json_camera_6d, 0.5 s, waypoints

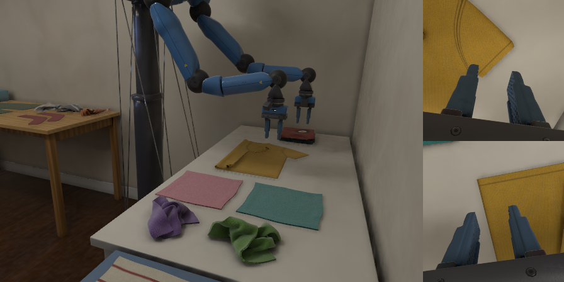R 249 -22 1212, -2 96 28, -93 -12 34, 38. L 458 -101 1503, -3 96 28, 93 12 -34, 38. Base. Camera 1287, 2 -96 -28
{"right": {"position": [0.249, -0.022, 1.212], "rotation": [-0.363, 0.251, -0.898, -0.932, -0.118, 0.343], "gripper": 0.038}, "left": {"position": [0.458, -0.101, 1.503], "rotation": [0.356, -0.249, 0.901, 0.934, 0.121, -0.336], "gripper": 0.038}, "base": [0.000, 0.000, 0.000]}

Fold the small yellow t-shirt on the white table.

{"right": {"position": [0.246, 0.096, 1.246], "rotation": [-0.363, 0.251, -0.898, -0.932, -0.118, 0.343], "gripper": 0.038}, "left": {"position": [0.455, 0.018, 1.537], "rotation": [0.356, -0.249, 0.901, 0.934, 0.120, -0.336], "gripper": 0.038}, "base": [0.000, 0.000, 0.000]}
